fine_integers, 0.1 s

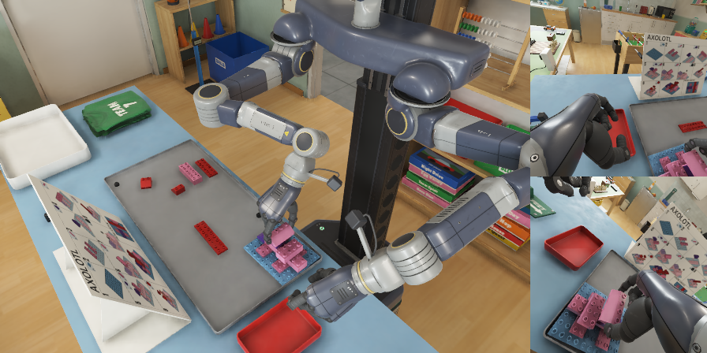R 421 125 885, 0 0 -100, 100 3 0, 39, tips 15 10 124, 15 83 125, 7 45 63, -10 42 56, -22 41 51. L 513 304 949, -4 -68 -73, -99 -5 10, 15, tips 17 -26 107, 17 -67 108, 6 -44 74, -10 -40 66, -22 -39 59. Base. Camera 831 625 1649, -45 -60 -67, -78 63 -4
42103,12522,88457,21906,22508,-32,3880,1503,985,12431,1527,8257,12545,670,4473,6285,-977,4203,5644,-2162,4071,5115,51278,30433,94947,18328,-16823,6230,1452,1698,-2599,10675,1738,-6750,10793,646,-4352,7427,-984,-4005,6589,-2153,-3948,5932,0,0,0

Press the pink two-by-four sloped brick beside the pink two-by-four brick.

41435,16548,88088,22063,22472,83,2354,1589,3086,12135,1691,6216,12255,668,4475,6276,-994,4140,5655,-2125,4074,5108,51288,30421,94961,18335,-16832,6226,1497,1716,-2547,10677,1737,-6760,10799,647,-4394,7370,-986,-4012,6540,-2131,-3948,5896,10,-6,-1
